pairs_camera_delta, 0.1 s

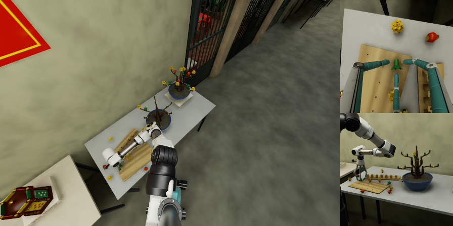R -461 485 1129, -6 63 78, -40 -73 55, 47, tips 0 -30 200, 26 15 199, -26 15 200. Base. Head -83 58. Camera 1254, 0 -53 -85

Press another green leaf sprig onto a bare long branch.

position x=-1 y=+7 z=+7 rotation rx=+0.0 ry=-0.1 rz=+0.0 grip=-7 thumb thumb_x=+0 thumb_y=+2 thumb_z=+0 index index_x=-1 index_y=-1 index_z=+0 middle middle_x=+1 middle_y=-1 middle_z=+0 | base forward=+0 left=+0 turn_left=+0.0 | head pan=+0.1 tilt=+0.0
